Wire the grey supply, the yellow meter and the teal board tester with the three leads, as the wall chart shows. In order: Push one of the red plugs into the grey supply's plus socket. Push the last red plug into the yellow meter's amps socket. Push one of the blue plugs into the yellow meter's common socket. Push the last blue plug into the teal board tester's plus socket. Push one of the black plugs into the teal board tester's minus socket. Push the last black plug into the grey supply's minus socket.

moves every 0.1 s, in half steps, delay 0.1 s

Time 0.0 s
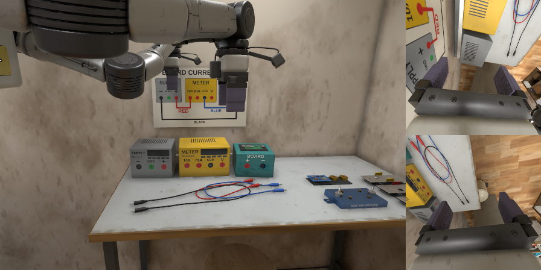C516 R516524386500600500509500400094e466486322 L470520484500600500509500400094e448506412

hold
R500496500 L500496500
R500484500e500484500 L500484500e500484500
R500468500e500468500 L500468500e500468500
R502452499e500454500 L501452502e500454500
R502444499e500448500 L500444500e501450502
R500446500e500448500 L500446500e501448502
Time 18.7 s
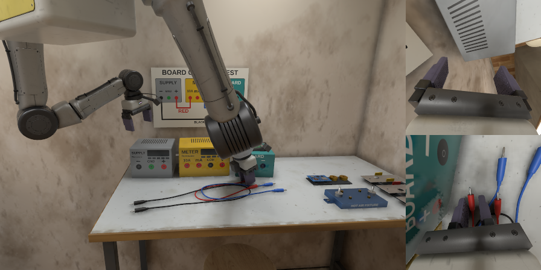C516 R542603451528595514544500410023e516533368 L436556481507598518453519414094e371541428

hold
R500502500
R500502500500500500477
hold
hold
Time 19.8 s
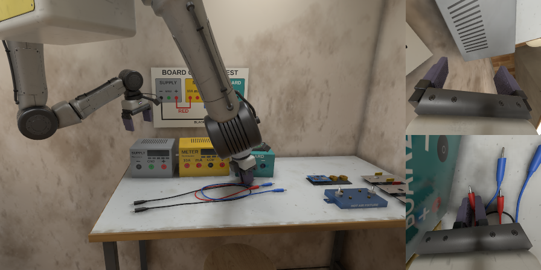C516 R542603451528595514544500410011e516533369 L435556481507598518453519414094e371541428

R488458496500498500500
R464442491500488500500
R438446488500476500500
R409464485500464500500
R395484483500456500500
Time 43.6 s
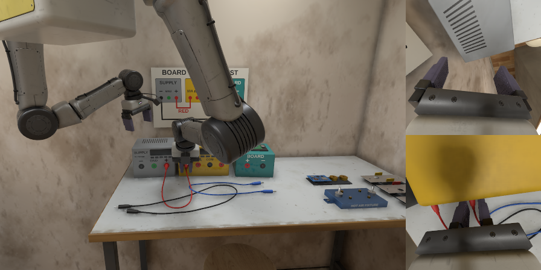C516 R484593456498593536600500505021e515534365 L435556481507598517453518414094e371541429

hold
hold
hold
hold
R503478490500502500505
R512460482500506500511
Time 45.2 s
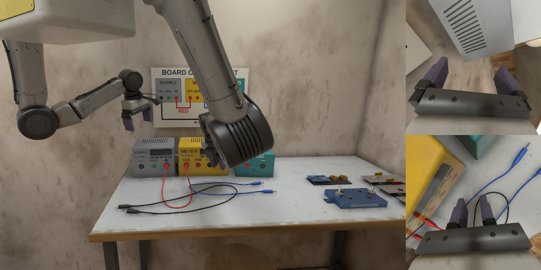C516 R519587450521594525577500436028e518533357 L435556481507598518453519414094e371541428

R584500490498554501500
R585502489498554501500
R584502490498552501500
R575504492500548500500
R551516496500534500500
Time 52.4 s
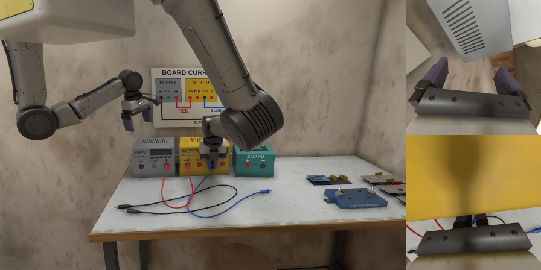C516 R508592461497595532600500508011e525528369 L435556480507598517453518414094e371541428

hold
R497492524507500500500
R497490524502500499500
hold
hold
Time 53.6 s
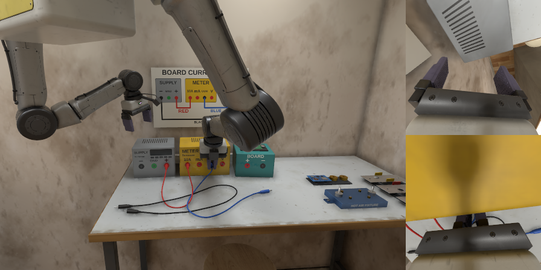C516 R508592461497595532600500508011e525528369 L435556480507598517453518414094e371541428

R501500494
R501502494498500501500
hold
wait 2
R501502494499500498510
R501502494499500498506
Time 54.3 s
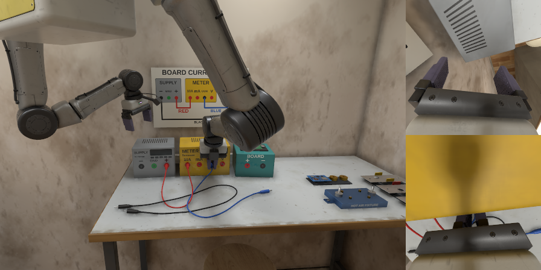C516 R508592461497595532600501508011e525528368 L435556481507598518453519414094e371541428

hold
hold
hold
hold
hold
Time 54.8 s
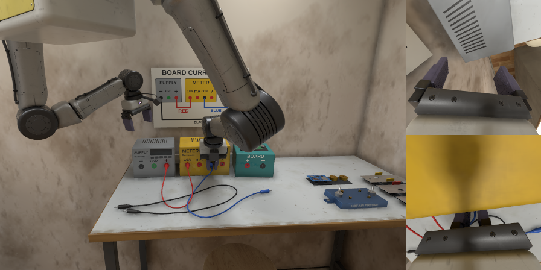C516 R508592460497595532600500508017e525528368 L435556481507598517453519414094e371541428

hold
R502480489500500500505
R508462480500504500511
R527464469500522500500
R545480463498538501500
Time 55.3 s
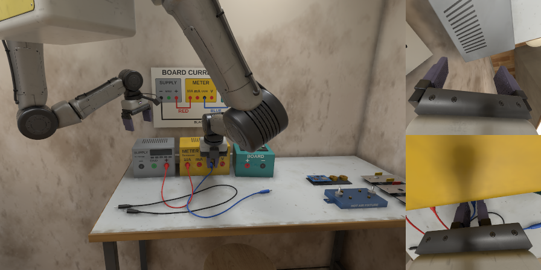C516 R509588458498595532600500507019e527527366 L435556481507598518453519414094e371541428

R556494461498548501500
R560500463500552500500
R561504465500554500500e500502466
R560504463500552500500
R562502464499552498500
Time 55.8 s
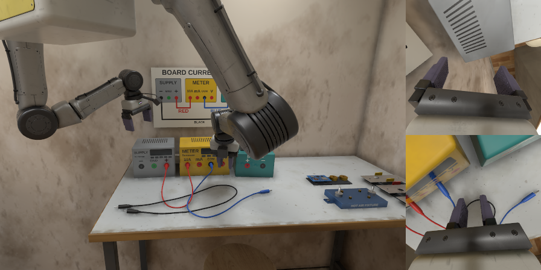C516 R522586449510595530595501467028e527527355 L435556481507598517453518414094e371541428

R561504462500552500500
R560504463500552500500
R558504461498552501500
R558502461497552500500
R560502463499552498500
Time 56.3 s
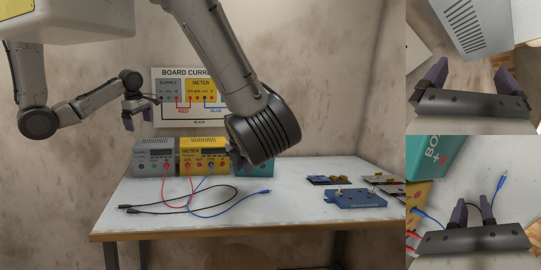C516 R538587439521595522570501428028e526528349 L435556481507598518453519414094e371541429

R555504464500550500500
R550508467500546500500
R536516478500532500500
R516526489500516500500
R504522495
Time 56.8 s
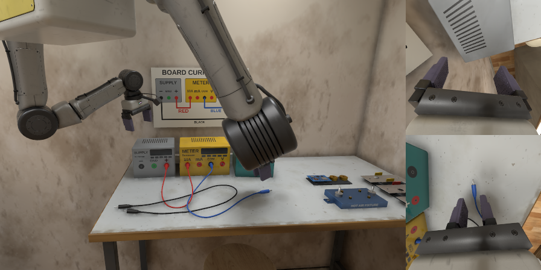C516 R551588431528595511536500407028e523529347 L435556481507598518453519414094e371541428

hold
R503500500499500498500
hold
hold
hold
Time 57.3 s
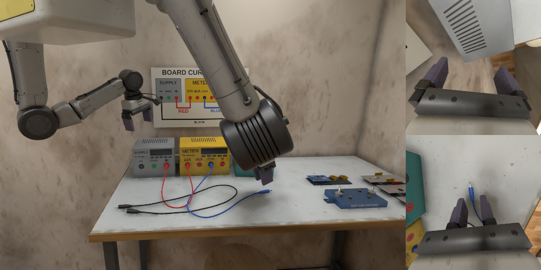C516 R552591430529595510534500406028e523530347 L435556481507598518453519414094e371541428

R500516503500502500500
R500532507502504499500
R499544508503504500500
R499544506501504502500e492504520
R501538502
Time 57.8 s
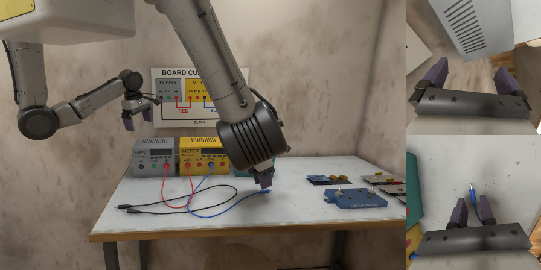C516 R552597431529595510532500405028e521531350 L435556481507598518453519414094e371541429

R501526502
R498514501
hold
hold
R502500499500500500472
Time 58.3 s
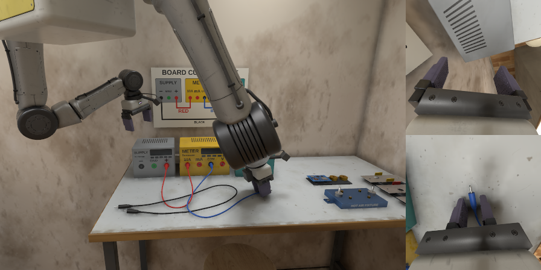C516 R552603432529595510531500405028e520532352 L435556481507598518453519414094e371541428

hold
R500500500
hold
hold
hold
hold
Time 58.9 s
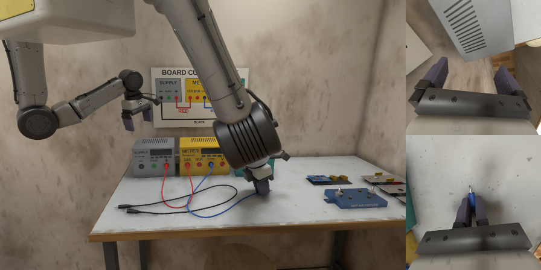C516 R552603431529595510531500405011e520532352 L435556481507598518453519414094e371541428

hold
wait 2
R496476498
R492452499500496500500
R490440502500480500500
R486448512500462500500
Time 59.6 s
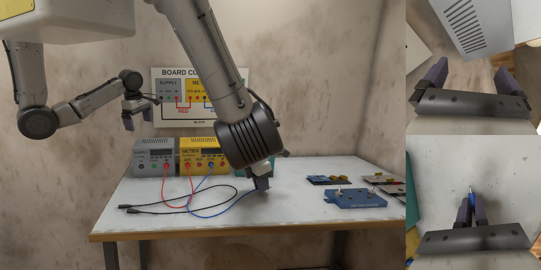C516 R551600431529595510531501405011e521531350 L435556481507598518453519414094e371541428

R487466516500450500500
R488484521500446500500
R489494520500444500500
R489494520500444500500
R489494520500444500500e537476504
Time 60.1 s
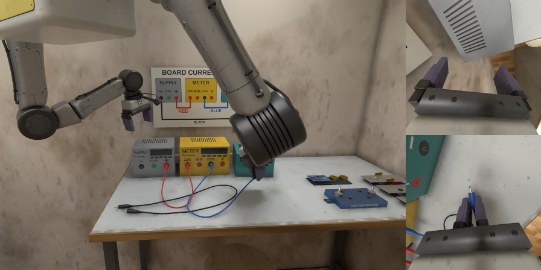C516 R548590435522595521567500426011e528526347 L435556481507598518453519414094e371541428

R489494520500442500500
R489494520500442500500
R488494518500444500500
R488494518500444500500
R489496520501446502500
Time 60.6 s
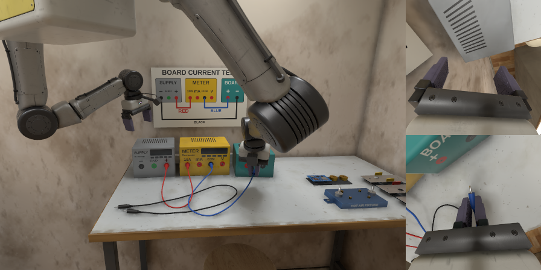C516 R545589440511595528593500463011e536521349 L435556481507598518453519414094e371541428

R493508532501460502500
R495518542500476500500
R495518545500488500500
R498510536
R501504519
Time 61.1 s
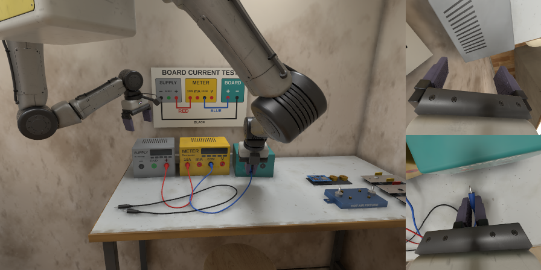C516 R543591448500595531600500498011e538520358 L435556481507598518453519414094e371541428

hold
hold
hold
hold
R499500508
R499500516
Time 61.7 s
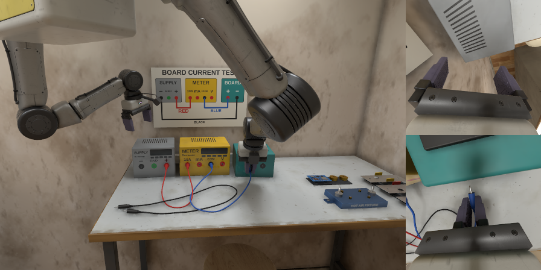C516 R543591451500595531600500499011e538520360 L435556481507598518453519414094e371541428

R498500521
R500498522502500499500
R500496522
R500496524
R500496527504502499500
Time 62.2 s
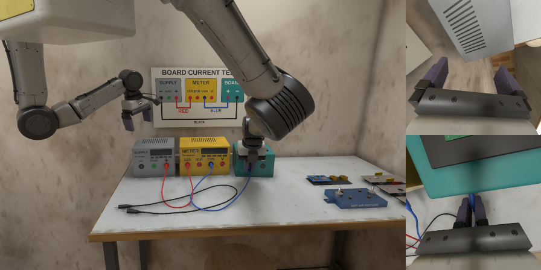C516 R543592455500595531600500498011e537520364 L435556481507598517453518414094e371541428

R498494528504504499500
R496494532504506499500
R493494539504506499500
R494494543506506501500
R497494544507506500500
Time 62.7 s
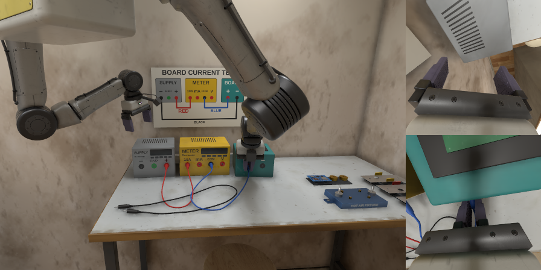C516 R542592458502595530600499495011e535521368 L435557480507598517453518414094e371541428

R498492543
R499490544512502499500
R501490540514500500500
R503490532516500499500
R506490523513498498500
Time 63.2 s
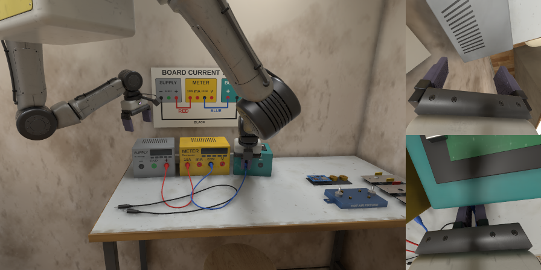C516 R541592462503595531600500491011e533522371 L435556480506598517453518414094e371541428

R504490519512498499500
R504490519506500498500
R504490519502500499500
hold
R504490519
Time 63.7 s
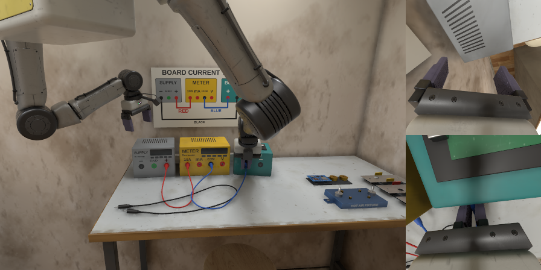C516 R541592463503594534600500491011e533522371 L435556480507598517453518414094e371541428

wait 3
R503492515504500499500
R501494509502500499500
R501498504
R500500500502500499510
R500500500500500500507
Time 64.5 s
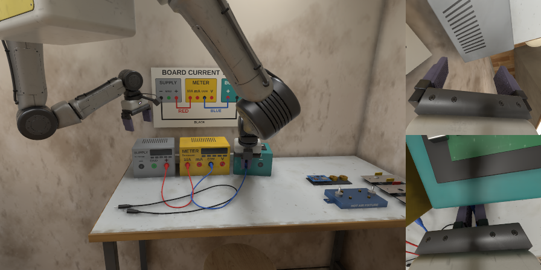C516 R541592463503595532600500491011e533522371 L435556481507598517453518414094e371541428

hold
hold
hold
hold
R499502496503502500500
R499504491504504499500
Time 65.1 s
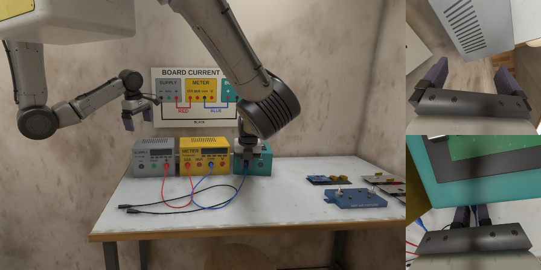C516 R541592463503595532600500491018e533522371 L435556481507598518453519414094e371541428

R496504488504504499500
R498502490504504499500
R500502493
hold
hold
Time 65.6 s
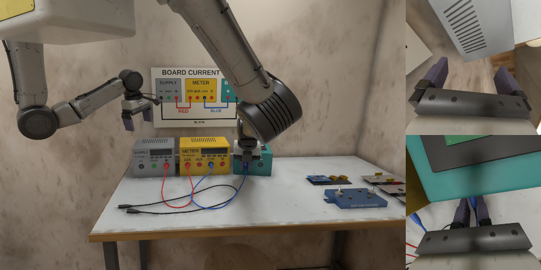C516 R541593461504594535599500488018e533523367 L435556481507598518453519414094e371541428

R500500503500500500482
hold
hold
hold
hold
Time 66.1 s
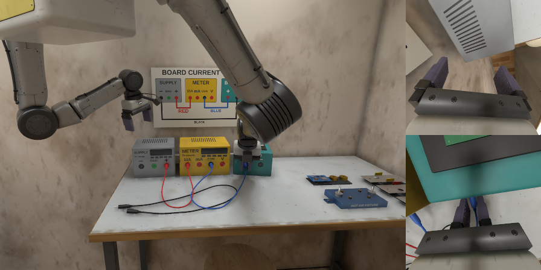C516 R541593461504594535599500488015e533523368 L435556481507598518453519414094e371541428

hold
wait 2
R500498507503500500500
R502496513504500499500
R502494520506500498500
R503492525507500500500
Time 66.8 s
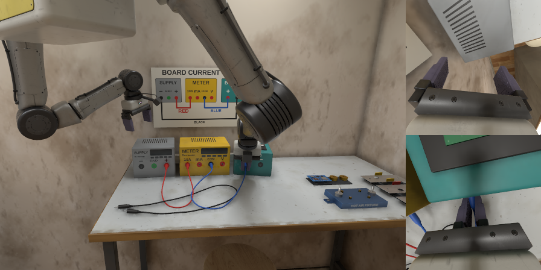C516 R541593461504593536599500488011e533523368 L435556481507598517453518414094e371541428

hold
R503492525
hold
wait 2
R501494516504500499500
R500496507502500499500
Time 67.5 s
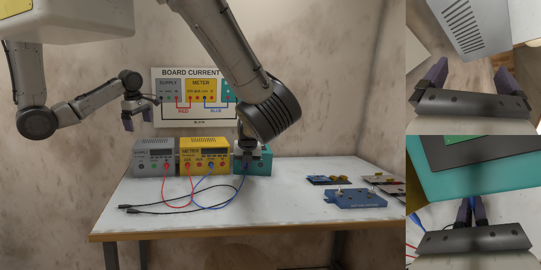C516 R541593461504593536599500488011e533523368 L435557480507598517453518414094e371541428

R500498500500500500500
R499500496
R499502496500500500500
hold
hold
R498502494498500501510
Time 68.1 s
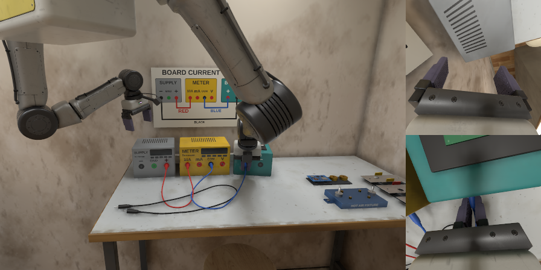C516 R541593461504593536599500488011e533523367 L435556481507598518453519414094e371541428

R498502494498500501506
hold
hold
hold
hold
hold
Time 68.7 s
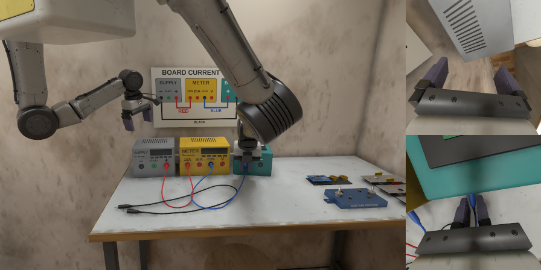C516 R541593460504593535599500488017e533523367 L435556481507598518453519414094e371541428

R500500500
hold
hold
R496478488500498500505
R486460476500494500511
R457464459499480498500
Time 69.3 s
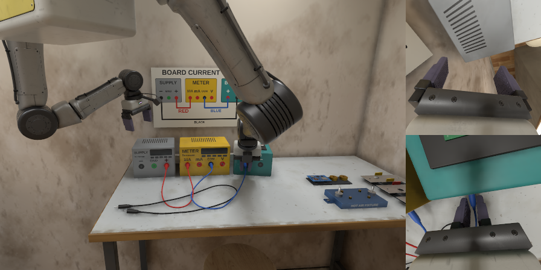C516 R540592460504593535599500489017e533523366 L435556481507598518453519414094e371541428

R422482452499466498500
R399496446498456501500e508494455
R393500445498454501500e507494461
R393502445498452501500
R392502444497452500500
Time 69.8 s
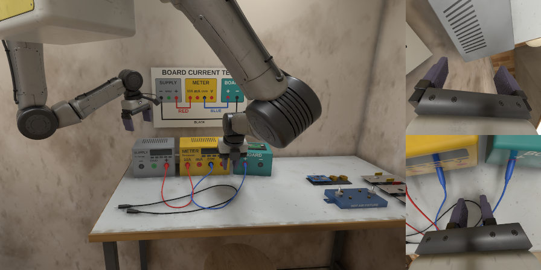C516 R522586448494594534599500517028e536521354 L435556481507598517453519414094e371541428

R392502444497452500500
R393502445499454498500
R394502447500454500500
R393502445498452501500
R394502443497452500500
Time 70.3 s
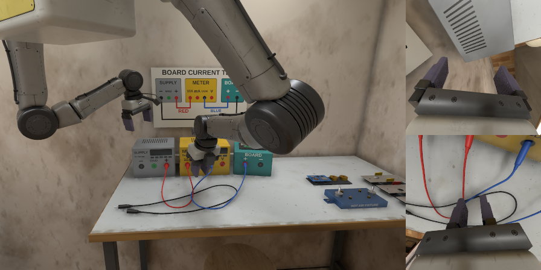C516 R494587434482594528583499556028e534522349 L435556481507598518453519414094e371541428

R395500444497452500500
R395500444499452498500
R393500445500454500500
R395502444499454498500
R395502444499454498500
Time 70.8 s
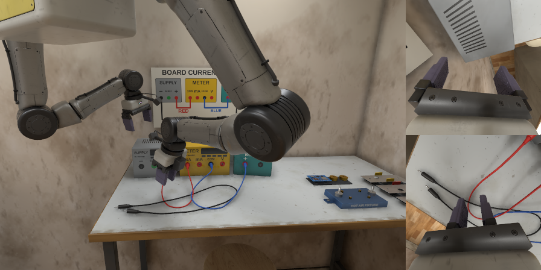C516 R467587420473595517553499585028e529526349 L435556481507598518453519414094e371541428

R400502448499454498500
R410504451498458501500
R437516466498472501500
R467526481500486500500
R491522494500494500500
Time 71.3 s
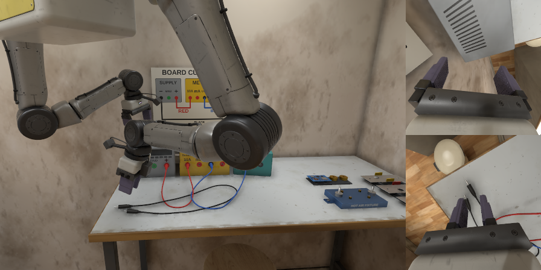C516 R443589407470595506519500598028e520532353 L435556481506598518453519414094e371541428

hold
hold
R500500500
hold
hold
R500502503499490498493
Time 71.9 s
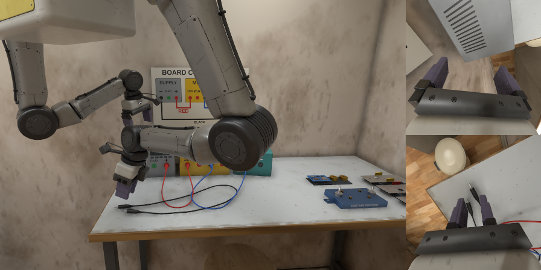C516 R442592407469595505516500599028e519532354 L435556481507598518453519414094e371541428

R501506504499478498500
R500510507500466500500
R502514506500462500500
R501530504500468500500
R501544504500478500500
